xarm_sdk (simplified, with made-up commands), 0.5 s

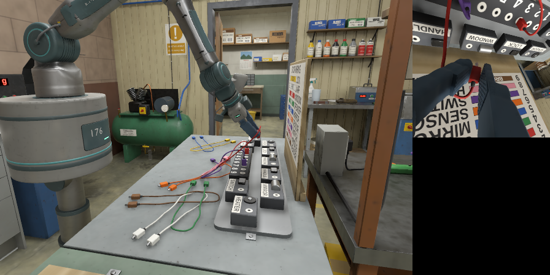R 708 127 1032, 49 42 -76, -17 91 39, 15. Base. Camera 735 -749 1237, -22 94 -25, 97 22 -2
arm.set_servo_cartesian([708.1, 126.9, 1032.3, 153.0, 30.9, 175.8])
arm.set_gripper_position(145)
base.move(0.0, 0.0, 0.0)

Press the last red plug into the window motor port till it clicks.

arm.set_servo_cartesian([762.9, 154.5, 962.1, 174.9, 37.4, 207.9])
arm.set_gripper_position(0)
base.move(0.2, 0.0, 0.0)
